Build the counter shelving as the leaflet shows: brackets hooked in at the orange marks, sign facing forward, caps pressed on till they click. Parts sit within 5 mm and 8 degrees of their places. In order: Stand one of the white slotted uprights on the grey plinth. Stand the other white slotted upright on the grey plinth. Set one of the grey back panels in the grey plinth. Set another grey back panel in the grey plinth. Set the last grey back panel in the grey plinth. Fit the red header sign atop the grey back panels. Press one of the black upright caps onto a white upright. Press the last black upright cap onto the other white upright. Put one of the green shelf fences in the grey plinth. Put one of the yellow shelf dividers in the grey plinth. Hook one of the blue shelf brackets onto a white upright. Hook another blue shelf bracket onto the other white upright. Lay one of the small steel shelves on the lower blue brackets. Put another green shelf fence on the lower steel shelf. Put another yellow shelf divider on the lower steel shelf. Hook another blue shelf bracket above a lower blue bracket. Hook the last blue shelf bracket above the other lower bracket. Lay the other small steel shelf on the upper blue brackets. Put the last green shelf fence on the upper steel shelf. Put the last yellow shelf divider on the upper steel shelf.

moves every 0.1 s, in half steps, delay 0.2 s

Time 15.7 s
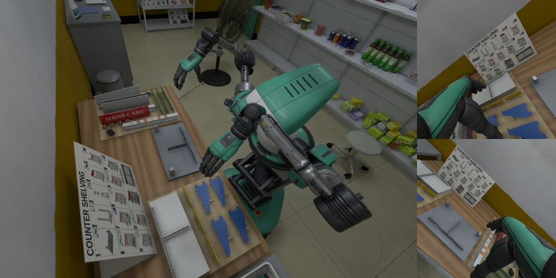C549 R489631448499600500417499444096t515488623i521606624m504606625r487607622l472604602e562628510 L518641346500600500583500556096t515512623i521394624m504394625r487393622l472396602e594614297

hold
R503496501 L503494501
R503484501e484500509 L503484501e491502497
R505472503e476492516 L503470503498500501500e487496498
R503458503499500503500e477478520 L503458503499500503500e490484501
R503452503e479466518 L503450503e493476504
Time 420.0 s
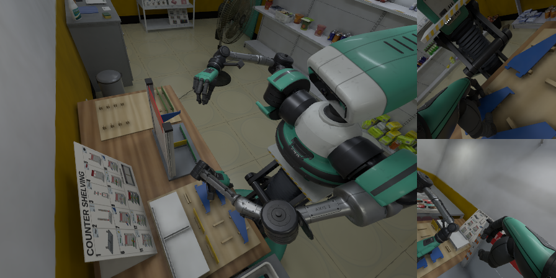C549 R506623408487585450451450428021t515529625i524565625m506565625r490540566l478539559e599613475 L531710352499600500404499474022t516479606i517428607m506456569r490460562l479461556e560633293

R496476476498496475500 L500452500501504502500t500496499m500500497r500499497l500499498e507508483
R493464460496494461500 L491430491501516510500i500504499m500499498r500499499e504494473
R490456446496492449500 L479418482503532520500
R488456439497492442500 L471416476501544529500t500497499m500500501r499498500l500499500
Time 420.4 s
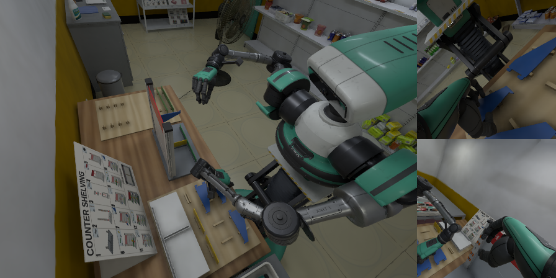C549 R506621405494586449448454428020t516530624i524564625m506565625r490540566l478539559e595610476 L531705352499600500403499475022t517479607i517429607m506456566r490460559l479461553e560633291

R489464434501494439500 L471422476501550534500
R490478434507498439500 L473426477501554534500e492432469
R492488433513500439500 L477426476498556532500e494428470
R494498430520502441500 L480424479494556532500e497432473
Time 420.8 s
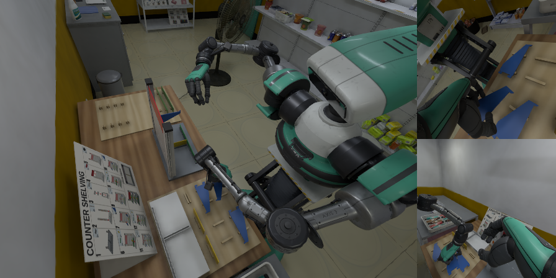C549 R505613394530580448438475426019t516530624i524564625m506564625r490540566l478539559e574602479 L525689348481598504402481502022t517479607i517429608m506456566r490458558l479459553e559625285

R494502430525504443500 L485424482492556532500e504440473
R496504432533506447500 L489422485491556530500e505442477
R497500434539510451500 L493422485489554529500e509440476
R497502434542514456500 L498426488485552526500
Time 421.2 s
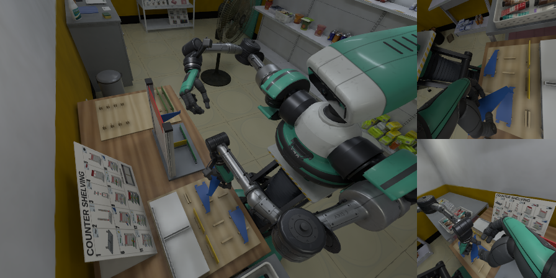C549 R505611380561567457434512426019t516530624i524564625m506564625r490540566l478539559e551600474 L520674344462591514417460539022t517479607i517429608m506456566r490458558l478459553e559612279

R496500436546518461500 L501432489485548524500
R496502438548520467500 L502448493487536519500
R497502440552522472500 L503464495492524513500
R496504444554526478500e432492415 L501480497496512506500
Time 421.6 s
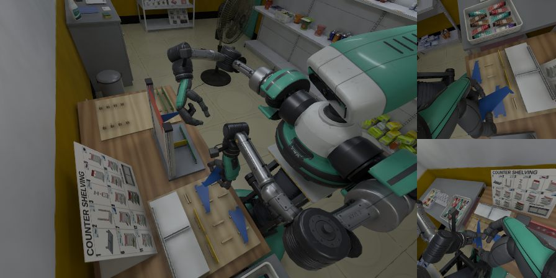C549 R504611368577555468438552441019t516530624i524564625m506564625r490540566l478539559e529605461 L519659341451585522447451569022t517479607i517429608m506456566r490458558l478459553e561600274

R493508448554530484500e443482418 L501492497499504503500
R492516452554532490500e456476424
R492522456554534497500
R490528459553534501500e470470430
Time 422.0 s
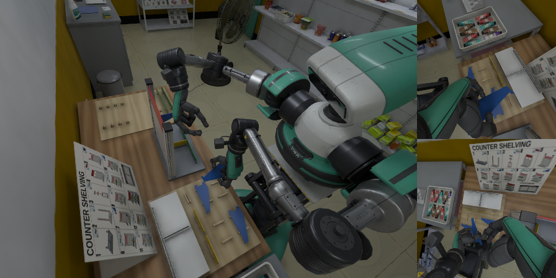C549 R503612356581552472442578476019t516530624i524564625m506564625r490540566l478539559e515605444 L519654341449582525458451576022t517479607i517429608m506456566r490458558l478459553e562597273

R492542463550534504500e481458443
R493566473537526504500e491470467
R496586487522514503500e496500487
R499584496509506501500e498522501
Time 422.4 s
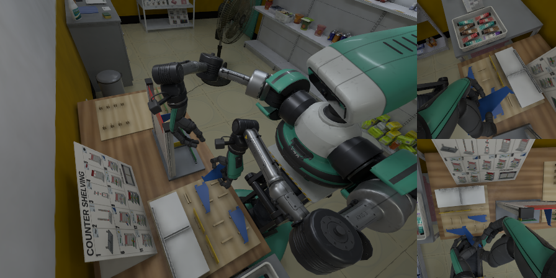C549 R501619348575561474443580520019t516530624i524564625m506564625r490540566l478539559e508599430 L519654341449582525458451576022t517479607i517428608m506456566r490458558l478459553e562597273

R500558500503502501500
R500528500
hold
R502500499
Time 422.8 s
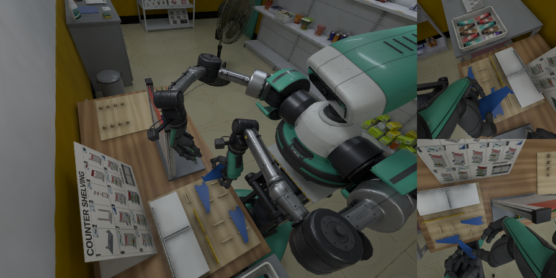C549 R500634346573564475444576532019t516530624i524564625m506564625r490540566l478539559e508600429 L519654341449582525458451576022t517479607i517429608m506456566r490458558l478459553e562597273

hold
R503500501
R515510495 L499500503501504496500
R530524490499500503500 L499500503504506492500
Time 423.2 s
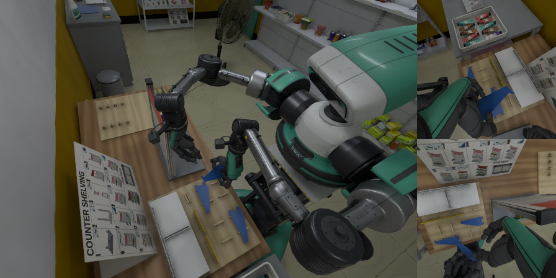C549 R500635346573564475443576532019t516530624i524564625m506564625r490540566l478539559e508600429 L519654341449582525458451576022t517479607i517429608m506456566r490458558l478459553e562597273

R542534486499502503500 L499500503503508491500
R546536485 L499500503504506492500
R545536483 L501500502503504495500
R541534484498500501500 L500500500
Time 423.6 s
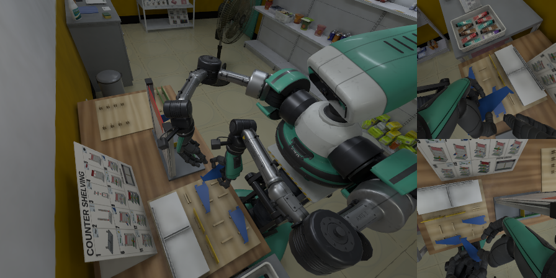C549 R506640343571565474443576532019t516530624i524564625m506564625r490540566l478539559e508602430 L519654341454584528459452577022t517479607i517429608m506456566r490458558l478459553e562598272

R534528489
R525522492
R513512496
R506504498
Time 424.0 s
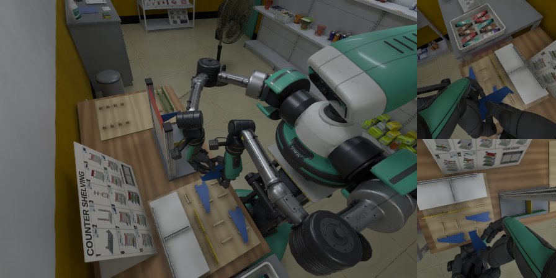C549 R514647340571565474442576531019t516530624i524564625m506564625r490540566l478539559e508605430 L519654341456585530459451577022t517479607i517429608m506456566r490458558l478459553e562598272

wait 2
Rt499503500i500498500m500497500
Rt499505500i500496500m500495500
Rt500505500m500495500 Lt499497499r500500501l500500501
Rt500505500i500496500m500495500
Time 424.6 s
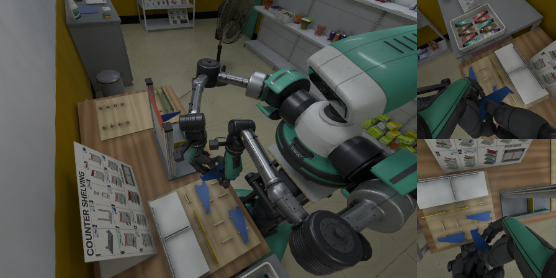C549 R515648340571565474442576531018t515530625i524563625m506564625r490540566l478539559e508605429 L519654341456585530459451577022t517479607i517429608m506456566r490458558l478459553e562598272

Rt500505500i500496500m500495500
Rt500505500i500496500m500495500
Rt500505500i500495500m500494500
Rt500505500i500495500m500500499
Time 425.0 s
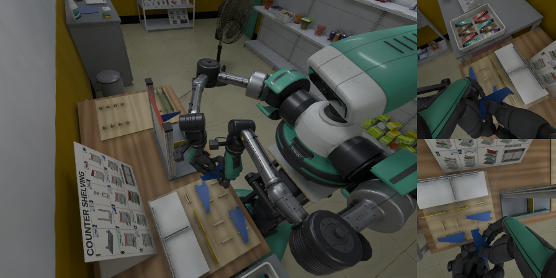C549 R515648340571565474442576531006t515537625i524558625m506557626r490540566l478539559e508605429 L519654341456585530459451577022t516479607i517428608m506456566r490458559l478459554e562598272

Rt500501500i499495500
Rt500505498i499499499m500495498
Rt501512495i498496497m499491497r500500498l501500498
Rt502519493i498493497m499489496r500500497
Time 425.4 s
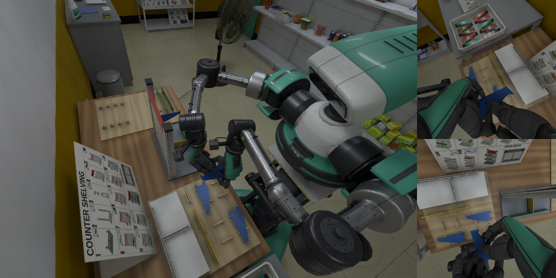C549 R515648340571565474442576531001t515540625i525554626m506556625r490540566l478539559e508605429 L519654341456585530459451577022t516479607i517428608m506456566r490458559l478459554e562598272

Rt502520492i498491497m499489495l501500497
Rt502519493r500500497 Li501503499
Ri498491496r500500497l501500498 Lt500499500i500501500
Rr500500497l500500498 Lt500501500i500499500
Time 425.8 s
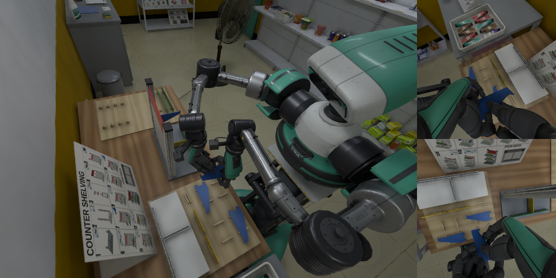C549 R515648340571565474442576531000t515542624i524554625m506555626r490540564l479539557e508605429 L519654341456585530459451577021t515478607i517428608m506456566r490458559l478459554e562598272

Rr500500497l500500498 Lt500502500
Lt500503500i500498500
Rr500501497l500501498 Lt499503500i500498500
Lt499505501i499494500m500500501r500500501l500500501
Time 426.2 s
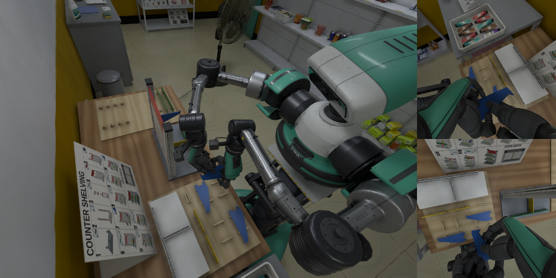C549 R515648340571565474442576531000t515541625i523554625m506555626r491540560l479539554e508605429 L519654341456585530459451577023t515479607i517427608m506456566r490458559l478459554e562598272

Lt499510509i498490508m500501504r500500502l501502503
Rt502519492i498492497r499501498l500501499 Lt500512515i499489516m500500506l501501504
Lt501509513i500493513m500500506r500500502l501501504
Li501497506r500500502l500500502
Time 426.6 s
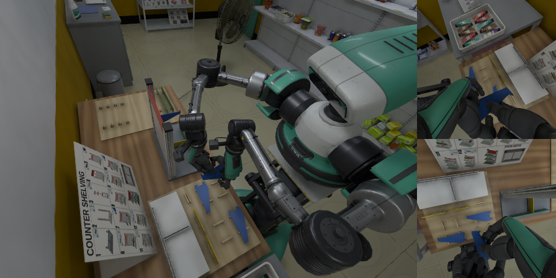C549 R515648340571565474442576531000t515541625i523554625m506554626r491541558l479540552e508605429 L519654341456585530459451577033t515486609i515420611m506456567r490458560l478460555e562598272

Li500498501m500500502r500500502l500500502
Rr500501499l500501499 Lr500500502
Lt500501501m500500501
Lr500501501
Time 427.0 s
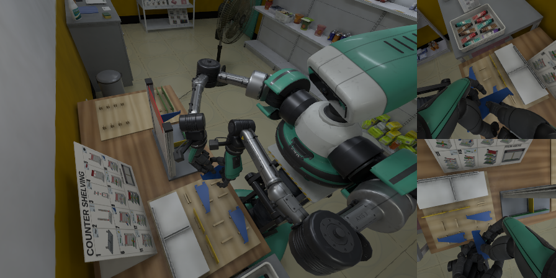C549 R515648340571565474442576531000t515542624i523554625m506554626r490542556l478541552e508605429 L519654341456585530459451577046t515495622i515412624m506456573r490458563l478461559e562598272

Lr500501501
hold
Lr500501501
L502498499
L508488497
L513476494r500500501
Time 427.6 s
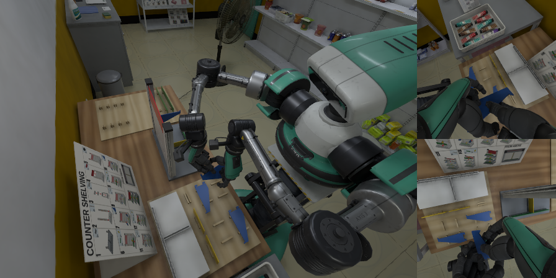C549 R515648340571565474442576531000t515542624i523554625m506554626r490543556l478542551e508605429 L519654341456585530459451577047t515496624i515411624m506456574r490459565l478461559e562598272

L520466489
L521462487e514466485
Re500494500 L519466487e515458489
L514474491e513462494
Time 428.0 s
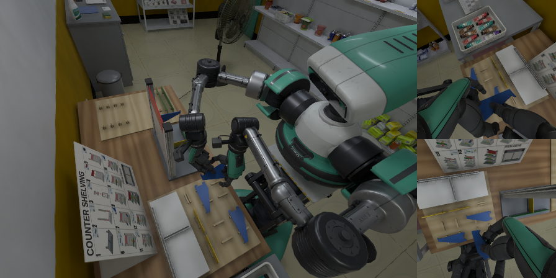C549 R515648340571565474442576531000t515542624i523554625m506554626r490543556l478542551e508605429 L521650340456585530459451577047t515496624i515411624m506456574r490460566l478460559e563596270

L507484496
hold
hold
hold
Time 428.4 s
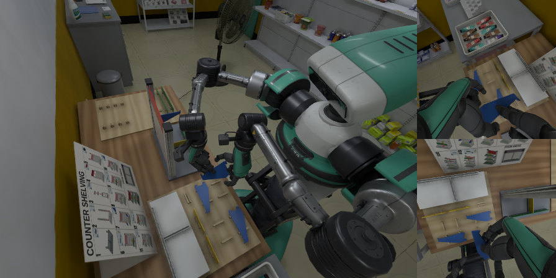C549 R515648340571565474442576531000t515542624i523554625m506554626r490543556l478542551e508605429 L524645338455585530459451577047t515496624i515411624m506456574r490460566l478460559e566589269

R498502507496490501500 L508488491505490496500
R496506514492478503500 L515474480513478494500
R494512521485464507500 L523460467520464489500
R493516523482454508500 L528452459525456487500
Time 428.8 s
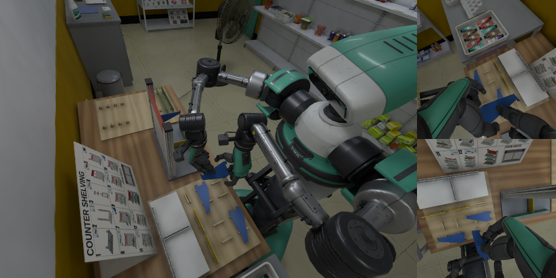C549 R515648340572565475441576529000t515542624i523554625m506554626r490543556l478542551e508605430 L524644338456585529457451576047t515496624i515411624m506456574r490460566l478460559e566589268

R491518530480448509500 L533446453530450484500
R492518532478444509500 L534446451532448483500
R494518532476444510500 L534450451532446483500e558504445
R494518532476444510500 L534456451530446484500e564504445
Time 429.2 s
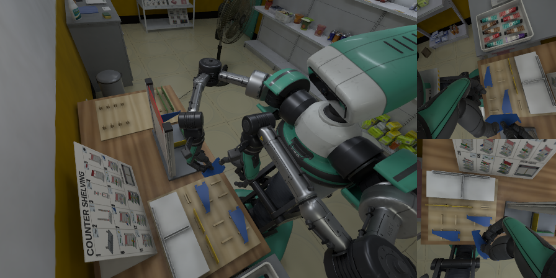C549 R513652346574567489433574502000t515542624i523554625m506554626r490543556l478542551e510607435 L529635330454583530434445551047t515496624i515411624m506456574r490460566l478460559e573590258

R494518532477444514500 L534464451530446484500
R494516532478444516500 L534474451532446483500
R496516531478444516500e523498539 L534482451532446483500
R494518534476446516500 L534490451532446483500
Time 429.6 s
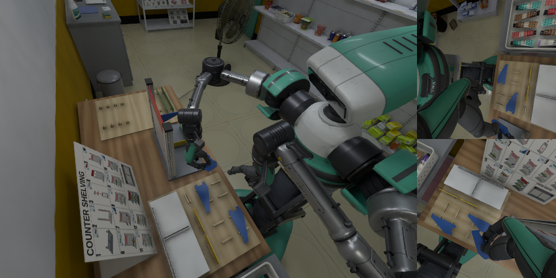C549 R512656353568573507434565463000t515542624i523554625m506554626r490543556l478542551e514610443 L536626320452582530416447510047t515496624i515411624m506456574r490460566l478460559e586592247

R496516533475446519500 L534496451532446483500
R497516535475448521500 L532498451532448483500e597522468
R497516535476448523500 L534500451530448484500
R497516535477448525500 L534500451530448484500
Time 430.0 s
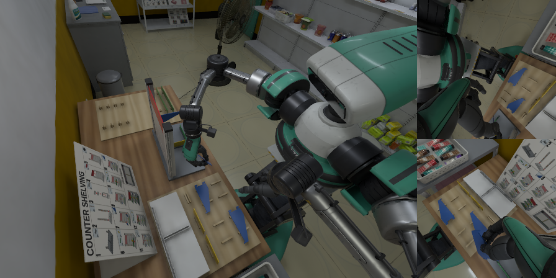C549 R510660360553583518448549430000t515542624i523554625m506554626r490543556l478542551e520610451 L543623310450581530415460465047t515496624i515411624m506456574r490460566l478460559e603598237

R497518535477450527500 L534500451530446484500
R497516535476452529500 L532498451532446483500
R497516537477452531500 L535500453532448483500
R499516536477452533500 L534500451530448484500
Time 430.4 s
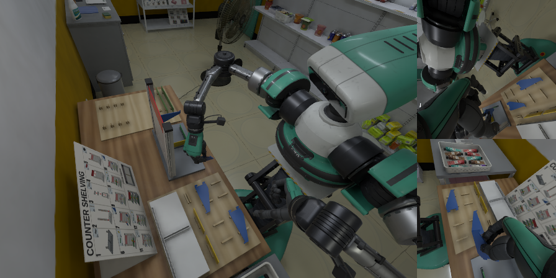C549 R508664367530593520470529409000t515542624i523554625m506554626r490543556l478542551e528609459 L549623299448581528432481429047t515496624i515411624m506456574r490460566l478460559e624602233

R499516536478454535500 L532500451530446484500
R499518536479456537500 L532500451530446484500
R497518537479460539500 L535500453532448483500
R499518536481464538500t501518493i499492497r500501500 L534498451531448485500e596500546
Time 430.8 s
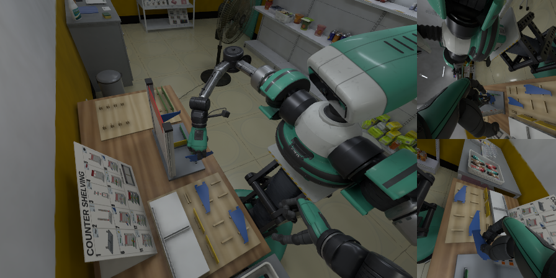C549 R507668374503599510498510401000t515542624i523554625m506554626r490543556l478542551e539606468 L556623289447581526463505407047t515496624i515411624m506456574r490460566l478460559e647604236

R498516532483466537500 L532498451531446485500
R497516528484468535500 L532498451530446484500
R488520521485474530500e536498513 L532500451532446483500
R478524516487478525500 L532500451530448484500
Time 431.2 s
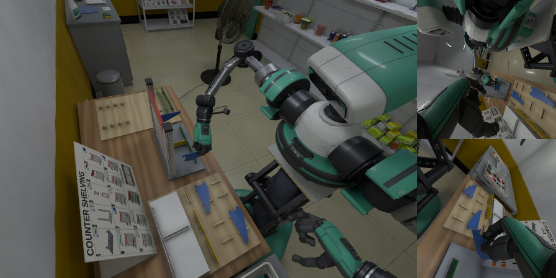C549 R505671380475597494523500403000t515541624i524554625m506554626r490543556l478542551e552602474 L563623279447581524501529404047t515496624i515411624m506456574r490460566l478460559e667603245

R469524502492486515500 L532500451530448484500e563502563
R470522491498492507500 L532500451530448484500e554518562
R480514490 L532500449530446484500e547536560
L534500449530446484500e538546557
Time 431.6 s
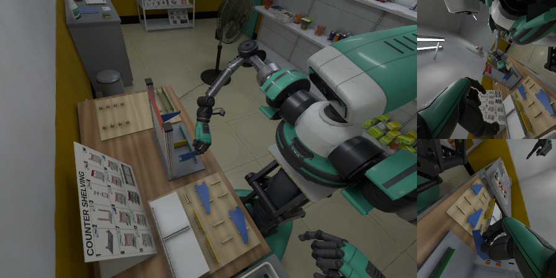C549 R501675383461590481538497408000t515541625i524554625m506554626r490543556l478542551e555603475 L570623269448583522539546420047t515496624i515411624m506456574r490460566l478460559e681603258

L534498451531446485500e534538558
L535500453530448484500e528528554
L532500456528450484500e526518552
L527498460527454485500e518512542
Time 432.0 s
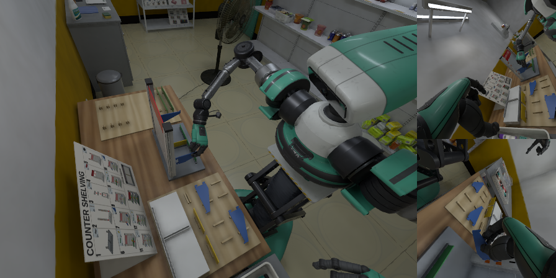C549 R498677381460590481539498408000t515541625i524554625m506554626r490543556l478542551e552604474 L576623259450584521570554453047t515496624i515411624m506456574r490460566l478460559e690610270

L521500468521464489500e513504532
L515498476515476493500
L508500487507486496500
hold
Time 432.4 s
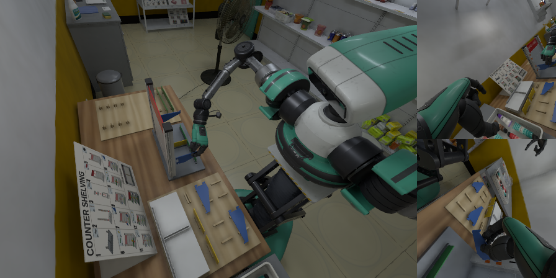C549 R498677382460590481539498408000t515541625i524554625m506554626r490543556l478542551e552604474 L582623251452585521585551488047t515496624i515411624m506456574r490460566l478460559e694613278

hold
Rt501519492m499491496
hold
R499496498498500501500
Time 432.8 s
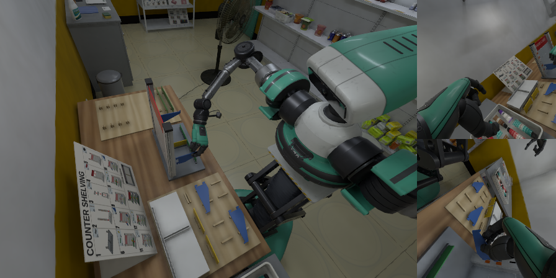C549 R498677381460590481539498408000t515541625i524554625m506554626r490543556l478542551e552604474 L583623249452585520587550495047t515496624i515411624m506456574r490460566l478460559e695612280

R497496497494498502500
R496496495494496502500
R496496495494496502500
hold
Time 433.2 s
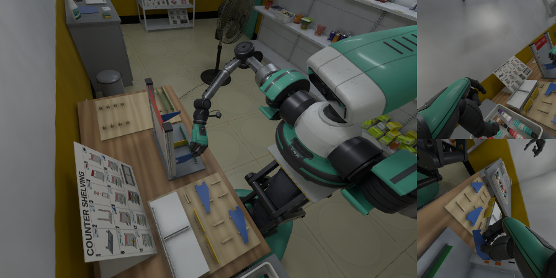C549 R498677381460589479540497408000t515542624i524554625m506555626r490543556l478542551e552604474 L583623249452585520587550495047t515496624i515411624m506456574r490460566l478460559e695612280

hold
hold
R500498500
R497498499
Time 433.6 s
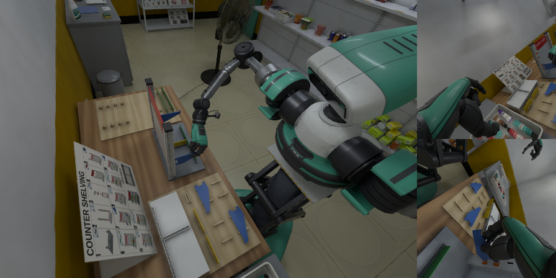C549 R498677380460588476542495409000t515542624i524554625m506555626r490543556l478542551e552604474 L583623249452585520587550495047t515496624i515411624m506456574r490460566l478460559e695612280

R495498497
R494498496
R492498496499500503500
R492498496
hold
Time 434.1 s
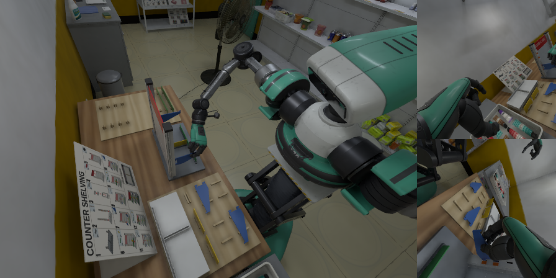C549 R497676380460588476542495409000t515542624i524554625m506555626r490543556l478542551e551605474 L583623249452585520587550495047t515496624i515411624m506456574r490460566l478460559e695612280

hold
hold
R496500499
R493500498
R493500498
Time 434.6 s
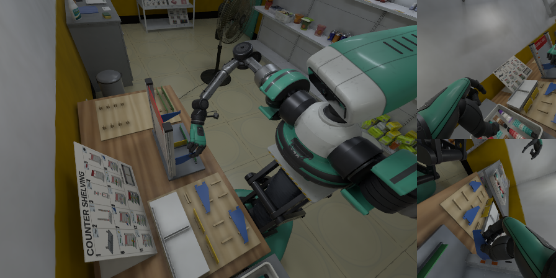C549 R496676379459588476542495409000t515542624i524554625m506554626r490543556l478542551e551605474 L583623249452585520587550495047t515496624i515411624m506456574r490460566l478460559e695612280

hold
hold
R499500498
R499502498
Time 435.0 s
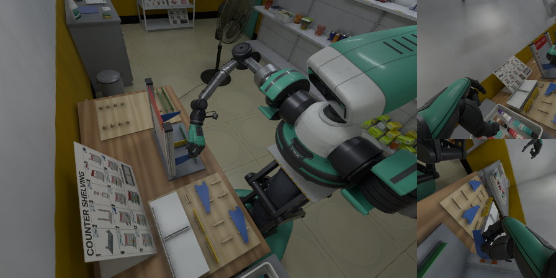C549 R495676379459588476542495409000t515542624i524554625m506555626r490543556l478542551e550605473 L583623249452585520587550495047t515496623i515411624m506456574r490460566l478460559e695612280

R500504500501500497500
R498504501
R498504501
R499504498501500497500
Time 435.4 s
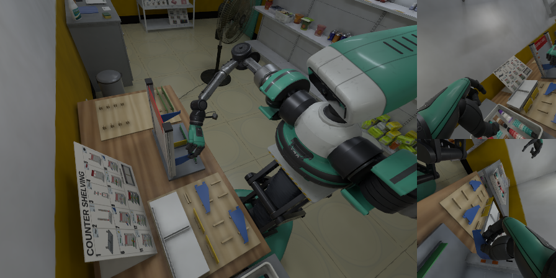C549 R494677379460588476542495409000t515542624i524554625m506554626r490543556l478542551e549605473 L583623249452585520587550495047t515496623i515411624m506456574r490460566l478460559e695612280

R499502498
R499502498501500497500
R498502501
R498504501501500497500
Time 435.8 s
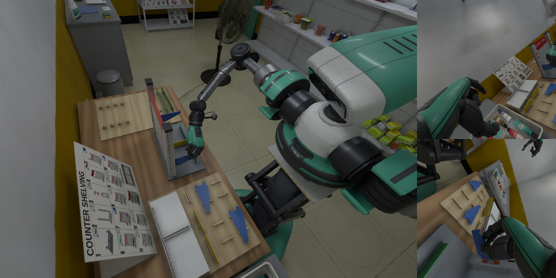C549 R494678379461589477541495409000t515542624i524554625m506554626r490543556l478542551e548606473 L583623249452585520587550495047t515496624i515411624m506456574r490460566l478460559e695612280

hold
hold
hold
Rt500509497i499496499m500495498
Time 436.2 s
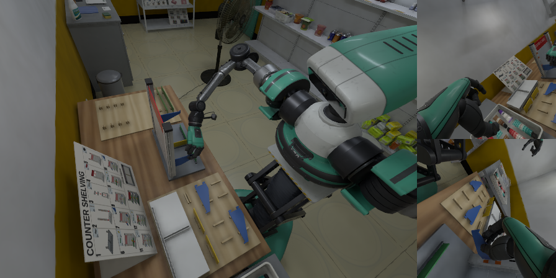C549 R494679379462590477541495409000t515541625i524555626m506555626r490543556l478542551e547606472 L583623249452585520587550495047t515496624i515411624m506456574r490460566l478460559e695612280

Rt500501500i500499500m500499500
Rt500499500i500501500m500501500
Rt500499500i500502500m500502500
Rt500499499i500503499m500502499
Rt500498500i500503500m500503500
Rt500491500i500508500m500507500r500498504l500498503
Rt500490500i500509501m500509500r500499503l500499503
